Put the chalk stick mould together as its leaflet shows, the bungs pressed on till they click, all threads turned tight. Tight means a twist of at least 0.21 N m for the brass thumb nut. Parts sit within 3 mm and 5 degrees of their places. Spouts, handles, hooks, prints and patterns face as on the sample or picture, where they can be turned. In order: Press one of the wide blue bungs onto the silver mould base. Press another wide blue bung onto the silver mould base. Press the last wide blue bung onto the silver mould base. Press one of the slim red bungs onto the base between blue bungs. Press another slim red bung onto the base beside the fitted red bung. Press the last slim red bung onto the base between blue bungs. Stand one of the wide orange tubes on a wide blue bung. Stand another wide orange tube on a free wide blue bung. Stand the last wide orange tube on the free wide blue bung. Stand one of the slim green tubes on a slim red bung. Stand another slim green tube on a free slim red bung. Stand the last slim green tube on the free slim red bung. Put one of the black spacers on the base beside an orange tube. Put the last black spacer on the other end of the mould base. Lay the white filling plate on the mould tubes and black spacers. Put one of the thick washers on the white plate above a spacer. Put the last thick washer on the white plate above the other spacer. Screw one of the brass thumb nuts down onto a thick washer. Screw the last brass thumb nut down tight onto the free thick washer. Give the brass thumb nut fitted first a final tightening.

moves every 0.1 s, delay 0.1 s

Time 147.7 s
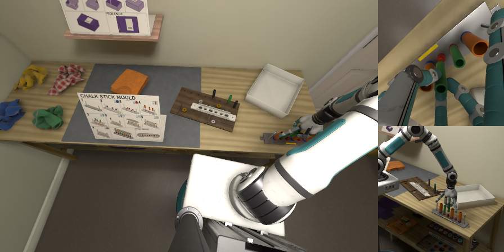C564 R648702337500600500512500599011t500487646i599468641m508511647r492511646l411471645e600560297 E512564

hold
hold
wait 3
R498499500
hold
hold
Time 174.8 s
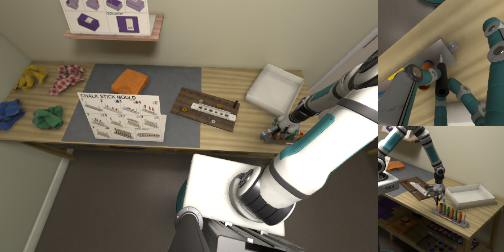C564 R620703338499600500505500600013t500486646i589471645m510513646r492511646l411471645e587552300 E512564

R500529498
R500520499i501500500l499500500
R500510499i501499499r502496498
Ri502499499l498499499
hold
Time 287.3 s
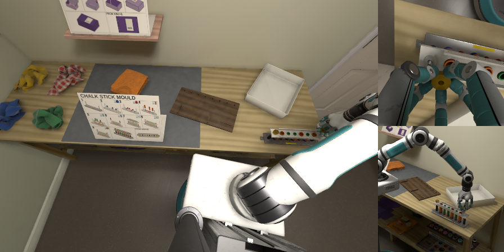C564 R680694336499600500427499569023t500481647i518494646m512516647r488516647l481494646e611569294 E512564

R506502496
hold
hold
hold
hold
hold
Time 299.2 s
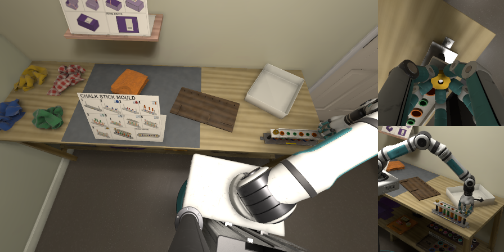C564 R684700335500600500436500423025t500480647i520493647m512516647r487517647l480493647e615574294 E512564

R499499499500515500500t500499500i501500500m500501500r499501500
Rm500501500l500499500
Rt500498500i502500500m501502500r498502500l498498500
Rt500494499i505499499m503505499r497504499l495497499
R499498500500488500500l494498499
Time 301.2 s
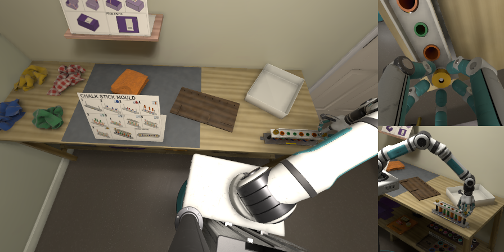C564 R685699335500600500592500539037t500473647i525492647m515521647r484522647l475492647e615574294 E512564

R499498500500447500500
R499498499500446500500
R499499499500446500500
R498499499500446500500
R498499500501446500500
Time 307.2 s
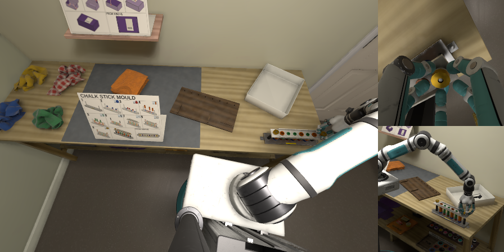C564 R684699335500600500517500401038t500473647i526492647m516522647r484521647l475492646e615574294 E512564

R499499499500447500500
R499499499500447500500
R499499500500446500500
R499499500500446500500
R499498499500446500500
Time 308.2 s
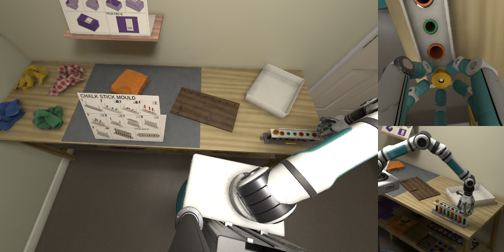C564 R685699335500600500584500555037t500473647i526492647m516522647r484521647l475492646e615574294 E512564

R498499500500446500500
R498498500500446500500
R499498499500446500500
R499499499500446500500
R499499499500446499500
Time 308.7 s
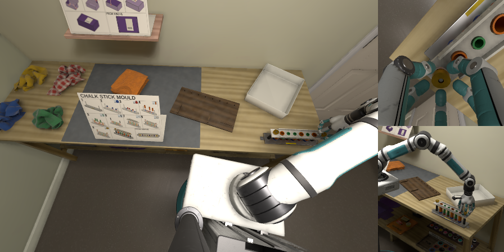C564 R684699335500600500510500600037t500473647i526492647m516522647r484521647l475492646e615574294 E512564

R499499500501446499500
R499498499500447500500
R499499499500447500500
R499499500500446500500
R499500499500446500500
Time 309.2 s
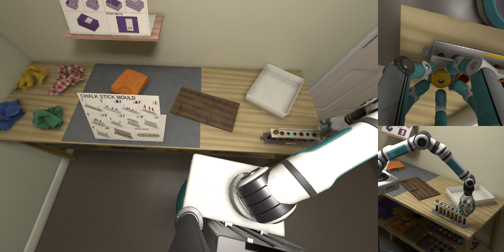C564 R684699335500600500422500563037t500473647i526492647m516522647r484521647l475492646e615574294 E512564

R499500499500446500500t500503500i498501500m499498500r502498500l502501500
R499500499500446500500t500506500i495501500m497496500r504495500l504502500
R499500499500450499500l505502500
R498500499500468499500t500506500i495502500m497496500r504495500l505501500
Rt500506500i495502500m497496500r504495500l505501500
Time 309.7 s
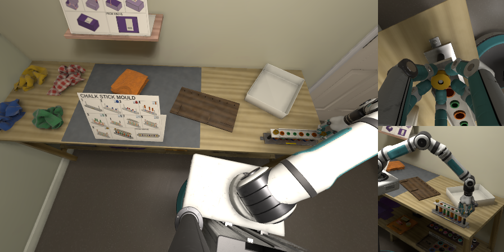C564 R684700335500600500404500471027t500479647i521493647m513518647r487517647l479493647e615574294 E512564

Rt500501499i495502500m497496500r501499499l500500499
R499499499i494502500m499499500l499501500
R499499499500504500500t500506497i495501497m497496497r504494496l505502497
R499499500500522500500t500510496i492503495m495493495r508490495l511504495
R499499500501542500500m494493495
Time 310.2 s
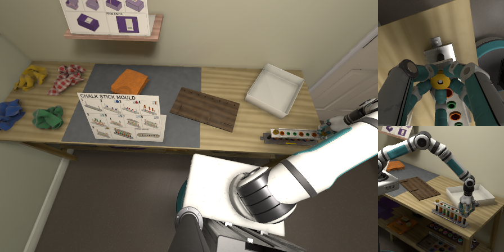C564 R684700335500600500403500476025t500479647i518494648m512517647r488517647l479493647e615574294 E512564

R499498499501552500500i491503495m494492496r507489495
R499498499500554500500t500510496i489503494m492491494r507488493l511503495
R499499499500554500500t500511495i488504493m491490493r508486492l512504494
R499498499500554500500
R499498499500554500500
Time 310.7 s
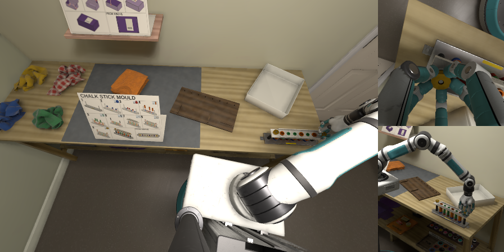C564 R684700335500600500424500565023t500481647i518494647m513516646r489516647l481493646e615574294 E512564

R499498499500553500500
R499498499500553500500
R499498499500554500500
R499498499500554500500
R499498499500554500500
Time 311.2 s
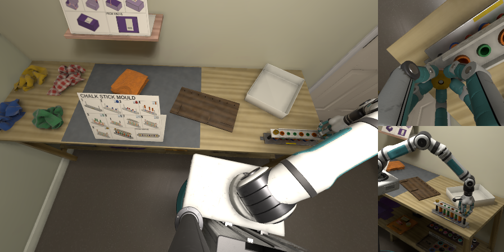C564 R684700335500600500522500598023t500481647i518495647m513516646r489516647l481493646e615575294 E512564

R499498499501554500500
R499498499501554500500
R499498499500554500500
R499498499500554500500
R499498499500554500500m490491493r507486492
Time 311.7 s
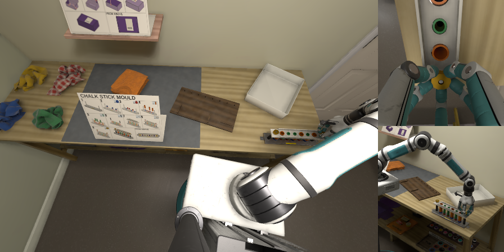C564 R684700335500600500594500535023t500481647i519495647m513516646r489516647l481493646e615574294 E512564

R499498499500554500500
R499498499500554500500
R499498499500554500500
R499498499500554500500
R499498499500554500500
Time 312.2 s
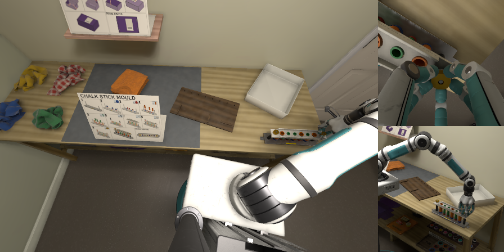C564 R684700335500600500580500440023t500481647i518495647m512516646r489516647l481493646e615575294 E512564

R499498498500554499500
R499498498500554499500
R499498499500554500500
R499498499501554500500
R498498499500554499500t500509495i489503494m492492494r507488493l510504495
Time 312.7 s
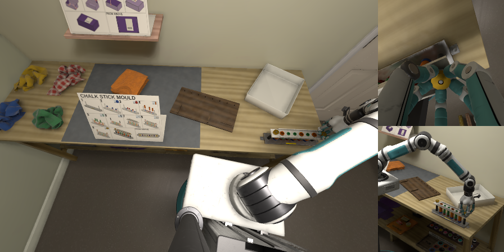C564 R684700335500600500494500400023t500481647i518495646m512516646r488516647l481493646e615575294 E512564

R498498499500553500500t500504498i495501498m496496498r503494497l505502498
R499498499500553500500t500500499i501500500m501500500r500501500l500501500
R499498499500540500500t500499500l499500500
R498499499500519500500m500501500r500501500
Rt500499500i501500500m500501500r499500500l500499500
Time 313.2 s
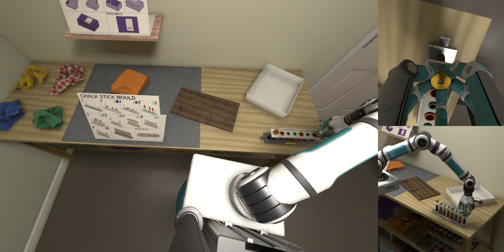C564 R684700335500600500427500432027t500478647i520494647m514517647r488518648l479493647e615575294 E512564

R499499499t500499500i502500500m500502500r498501500l498499500
Rt500494499i506498499m503505499r496504499l494498499
R499499499500490499500t500494499
R499498499500469499500t500496499i504498500m502503500l496499500
R499497500500453500500t500499500l499500501
R499497500500447500500t500501500
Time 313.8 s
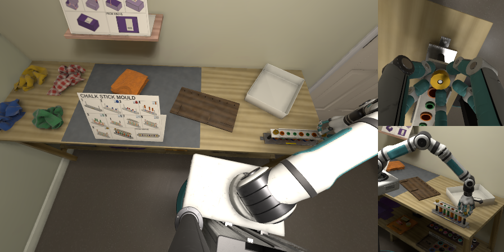C564 R685700335500600500450500414038t500472646i525492646m516522646r484521647l475491646e615574294 E512564

R499498500500446500500l500501500
R499498499500446500500
R499498499500447500500
R499498499500447500500
R498499499500446500500
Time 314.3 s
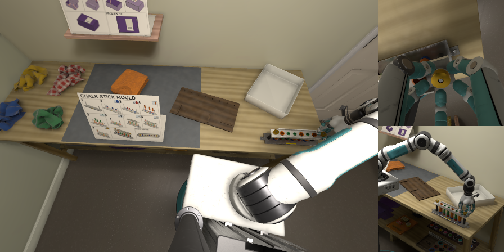C564 R685700335500600500544500410038t500473647i526492647m516522647r484522647l475492646e615574294 E512564

R498499499500446500500
R499499499500446500500
R499498500500446500500
R499499500500446500500
R499499499500446500500
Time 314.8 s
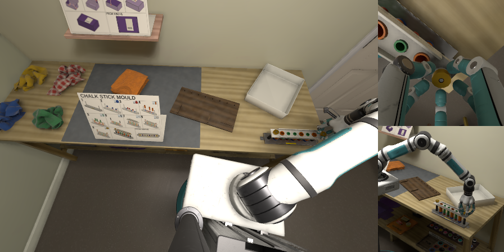C564 R684700335500600500599500489037t500473647i526492647m516522647r484522647l475492646e615574294 E512564

R499499499500447500500
R499498499501447500500
R499498499501446500500
R499499499500446500500
R499499499500446499500
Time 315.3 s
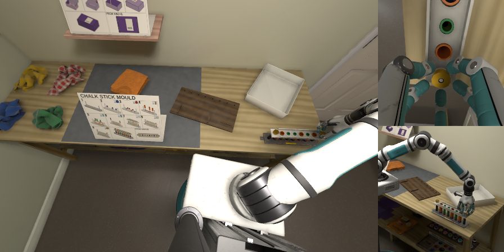C564 R684699335500600500564500577037t500473647i526492647m516522647r484522647l475492646e615574294 E512564

R499499500500446499500
R499498499500446500500
R499499499500447500500
R499499499500447500500
R498499500500446500500
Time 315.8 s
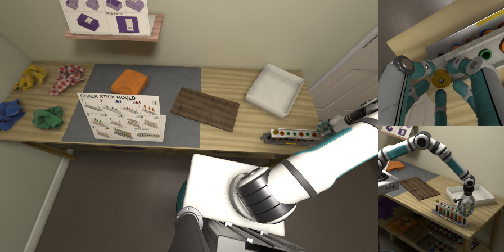C564 R685699335500600500480500598037t500473647i526492647m516522647r484522647l475492646e615574294 E512564

R499499500500446499500
R499499499500446499500
R499499499500446500500
R499500499500446500500t500502500i498501500m499498500r502498500l502500500
R499500499500447500500t500505500i495502500m497496500r503496500l504501500
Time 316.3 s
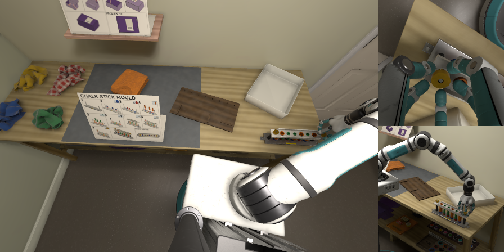C564 R685700335500600500407500537037t500473647i526492647m516522647r484522647l475492646e615574294 E512564

R499500499500450500500r503496500
R499500499500468500500t500505500i495502500m497496500r503496500l504502500
Rt500505500i495502500m497496500r503496500l504502500
Rt500505500i495502500m497496500r502498500l504502500
Rt500500499i499500500m497496500r500500499l500500499
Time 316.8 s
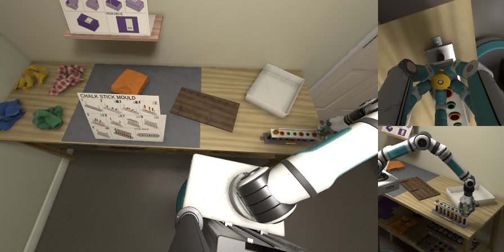C564 R685700335500600500405500470026t500479647i521494647m513517647r487518647l479493647e615575294 E512564

R498499499500503499500t500504498i494501497m497496498r504494497l505501498
R498499500500521500500t500510495i486504492m492489493r509487492l513504493
R499499500500541500500t500512494i484505491m491488491r511485491l517505492
R499498499500551500500r510487492l515505492
R499498499500552499500t500513493i483506490m489488490r511485490l517504491
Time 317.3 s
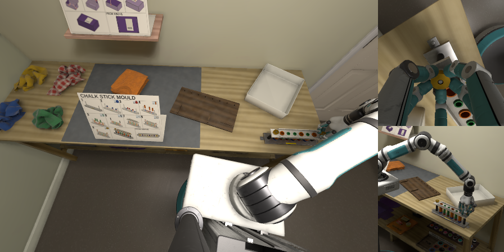C564 R684700335500600500400500500023t500481647i519494647m512515647r488516647l480494646e615575295 E512564

R499498499500552500500t500514492i481506488m488486489r511484489l519504489
R499498499501552500500t500515492i479507487m487484488r512482488l521504488
R499498499500553500500m487485488
R499498499500553500500
R499498499500552500500i480506488r513482488
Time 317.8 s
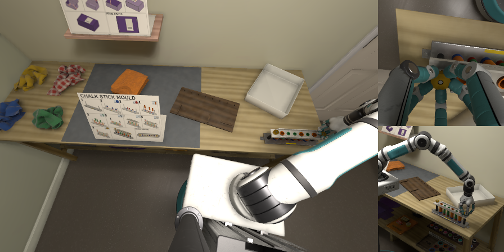C564 R684701335500600500451500587022t500481646i518495646m511515646r488516646l480495646e615575294 E512564

R499498499500552500500
R499498499500552500500
R499498499500553500500
R499498499500553500500
R499498499500552500500
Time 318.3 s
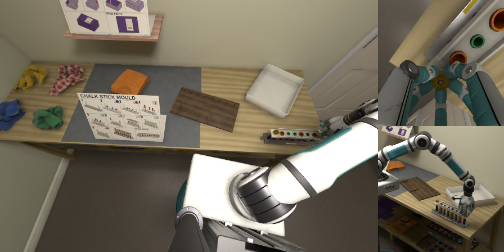C564 R684701335500600500544500590022t500481646i519495646m512515646r488516646l481495646e615575294 E512564

R499498499500552500500i479505488m486485488l521503489
R499498499500552500500
R499498498500552500500
R499498498500553500500
R499498498500553500500
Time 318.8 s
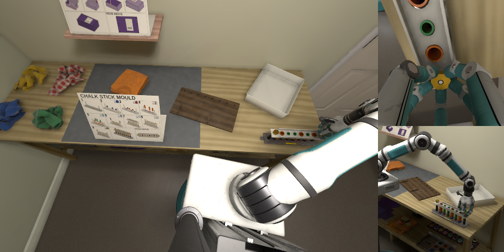C564 R684701335500600500599500515022t500481646i519495646m512515646r489516646l481494646e615575294 E512564

R499498499500552500500
R498498499500552500500
R498498499501553500500m485486488r512483488l521502488
R498498499501553500500t500514493i481505489m485488490r510484490l519501490
R499498499500549500500t500515492i479507488m484487488r510482489l521500488
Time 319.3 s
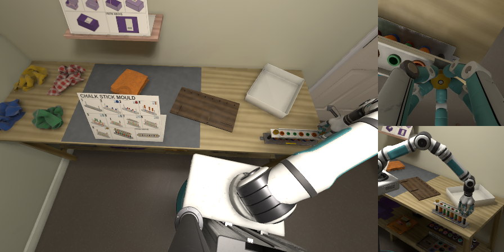C564 R684701335500600500575500434022t500481646i518494647m512514646r490516646l481495646e615575294 E512564

R499498499500531500500m483487487
R499498499500512499500m482488488
Ri480509487r508481489l521499488
hold
Ri480510487m480489488r506481489l521498489
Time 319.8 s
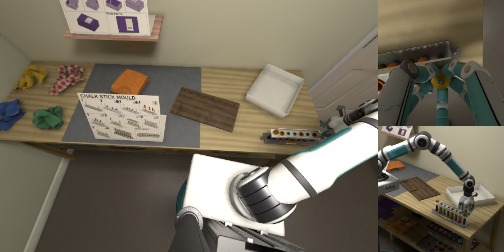C564 R684701335500600500538500407022t500481647i518492647m514513646r491516646l481495646e615575294 E512564

hold
hold
R499497499i480511487m479489487r506480489l522498488
hold
hold
R499497499500514500500
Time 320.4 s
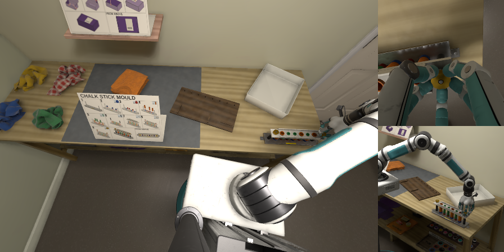C564 R684701335500600500538500408022t500481647i518493647m513514646r490516646l481494646e615575294 E512564

R499497499500528500500
R499497499500533500500t501516491i481511487m480489487r506479488l517507490
R499497499500533500500
R499497499500533500500
R499497498500534500500t501516491i483512488m478490487r504477487l518506489
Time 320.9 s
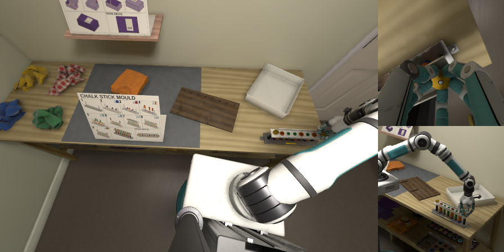C564 R684701335500600500497500400022t500481646i517493646m514513646r491517647l483491646e615575294 E512564

R498497498500534500500t501516491i485512489m477491487r502475487l520504488
R497497498500534500500t501515492i487513491m476493488r501474487l522501488
R497497498500534500500t501514492i489515491m475495488r499472487l524497488
R497498499500531500500
R497498500500520500500t501515491i490520490m480491488l525494487
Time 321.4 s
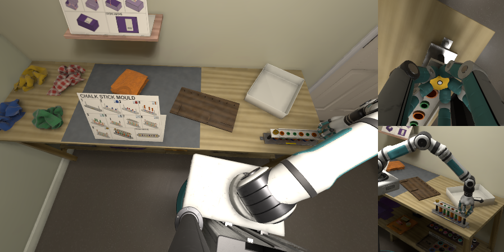C564 R685700335500600500442500419021t500481646i514489645m511514646r495519646l479497646e615575294 E512564

R498498500500509500500
R498498500t501515491i490521490l525493487
hold
Rt501512494i490514492m489490492r501479490l520498490
R498497500t500504498i497505498m495498497r500494497l507498497
Rt500499500i501500500m500501500r499500500l499500500
Rr498500500l499499500
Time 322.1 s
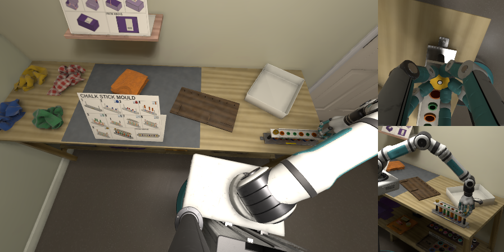C564 R685700335500600500429500430022t500481646i514489645m512514646r496519646l479497646e615575294 E512564

R498497499t500499500i501501500m499501500r498500500l499499500
Rr498500500l499499500
Rt500498500i502501500m500502500r497501500l497498500
Rt500497500i504502500m501503500r495501500l498498500
R497493500500499500500t500497499i505502499m501504499r494502500l498498500
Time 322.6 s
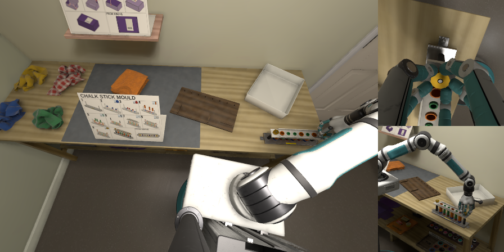C564 R685700335500600500428500431028t500478647i517488646m513517646r493522646l476496647e615574294 E512564

R495483500500497500500t500497500i508503500m502504500r494501500l499498500
R489480500500492500500r495500500l500498500
R483484500500487500500i504502501l500498500
R478490500500483500500r498499500
R477492500500481500500l500499500
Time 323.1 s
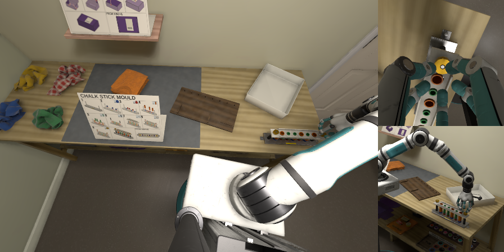C564 R681694335500600500436500423035t500475647i525491646m514521646r486522646l475493647e611569293 E512564

R476494500500481500500m501500500
R476495501500481500500
R476496501500481500500r499500500
R477496501500481500500
R477497500500482500500
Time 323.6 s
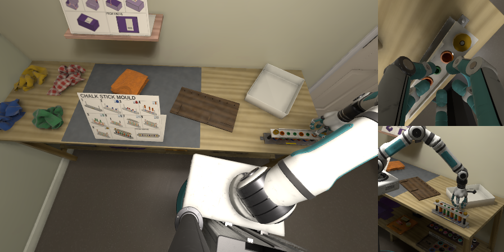C564 R668691336500600500467500406035t500474647i525492646m515521646r485521646l475493647e604561293 E512564

R476498500500482500500
R476498500500481500500
R476498500500481500500
R477498501500481500500
R476499501500481500500
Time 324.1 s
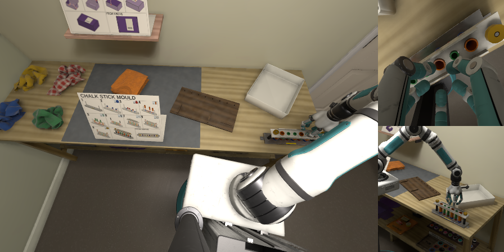C564 R655690336501600500505500400036t500474647i525492646m515521646r485522646l475493647e597554293 E512564

R477499500500481500500
R477500500500481501500
R477500500500481501500
R476501500500482500500
R476501501500482500500
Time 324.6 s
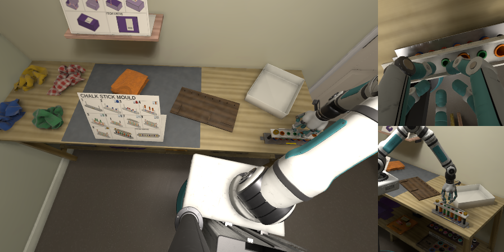C564 R643690337500600500539500408036t500474647i525492646m515521646r485522646l475493647e591551293 E512564

R477501501500481500500
R477502501500481500500
R477502500500481500500
R477503500500481500500
R477504500500482500500
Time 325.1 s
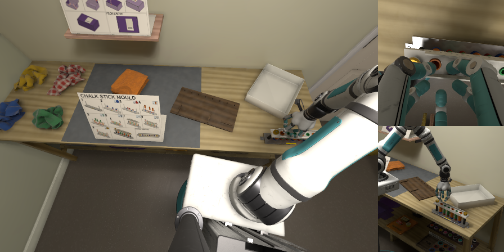C564 R632692338501600500566500425036t500474647i525492646m515521646r485522646l475493647e587548294 E512564

R478505500500483501500
R481505500500485501500
R486506500500488500500
R490508499500491500500
R494510498500495500500
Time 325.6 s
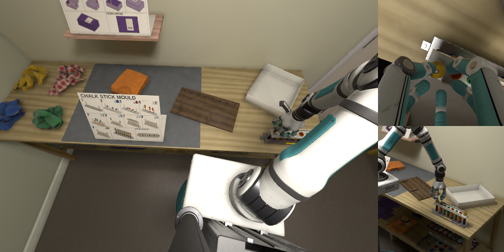C564 R621695338500600500586499449036t500474647i525492646m515521646r485522646l475493647e584548296 E512564

R497510499t500501500i501500500l501500500
R499509499t500504500i497501500m498498500r502497500l504501500
R500506499t500505500i496502500m497497500l505501500
R501503499t500505500r502497500l505501500
Rt500505500i496502500m497496500r502496500l505501500
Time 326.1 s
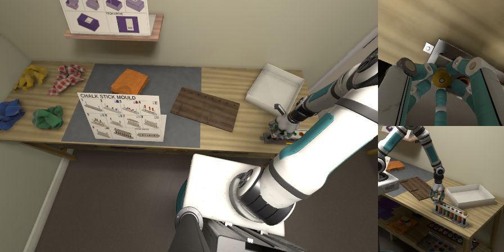C564 R620700338500600500587499451031t500477647i523492646m514520646r486520646l478493647e585550298 E512564

Rt500501500i496501500m497496500r502496500l505502500
Ri496501500m501500500r503496500l501500499
Rt500500499i500499500r503496500l500500499
R500500499500506500500t500506498i495502498m496494497r503496498l507502497
R500499499501516500500t500513494i486505492m490486492r508490493l516506492
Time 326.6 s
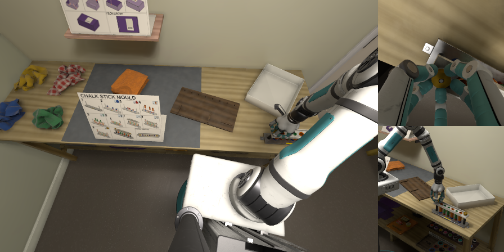C564 R620700338500600500587500451027t500479647i520493647m513518647r488516647l480493647e585550298 E512564

R500499500501523500500t500518490i478508486m485480486r512483486l524508486
R500499500500526500500t500519489i476509484m485480485r512480485l524507485
R500499500500526500500i477510485m484481485r509480486l523504486
R501499500500526500500i478512486m482482486r507478487l523501487
R500498499500526500500i480514486m481484486r505476486l524498486
